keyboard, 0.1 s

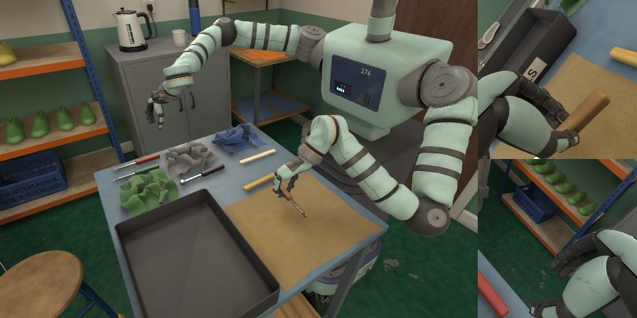R -286 443 790, -17 97 -17, -73 0 68, 38, tips 13 14 105, 18 64 105, 3 64 105. L 121 516 534, -1 100 1, 91 1 40, 11, tips 13 -26 104, 17 -49 105, 3 -49 105. Base. Camera 576, -1 60 80, 100 1 0

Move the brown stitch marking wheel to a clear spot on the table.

L> d5 f2 s5 q3 x11
